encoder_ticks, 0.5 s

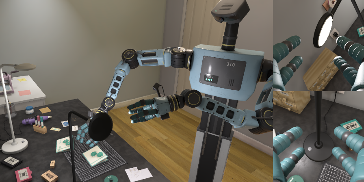R joints 74 78 -115 86 -34 -9 -142, 555 -492 267, 81 0 -59, 0 -100 0, 46, tips 19 -31 131, 19 31 131, -19 31 131, -19 -31 131. L joints 55 -1 -57 80 -153 38 -113, 597 -206 518, 62 -74 -26, -68 -35 -64, 52, tips 18 34 131, 19 -34 131, -19 -34 131, -19 34 131. Torso joints 884. Camera 1195 144 878, -81 -46 -36, -51 86 4
2886,2940,742,3031,1664,1949,433,46,19,-31,131,19,31,131,-19,31,131,-19,-31,131,2673,2033,1402,2958,303,2478,765,52,18,34,131,19,-34,131,-19,-34,131,-19,34,131,884

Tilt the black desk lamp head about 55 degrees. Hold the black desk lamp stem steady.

2889,2947,741,3037,1665,1952,429,46,19,-31,131,19,32,131,-19,31,131,-19,-30,131,2673,2037,1402,2963,306,2479,764,52,19,35,131,19,-33,131,-19,-34,131,-19,34,131,884
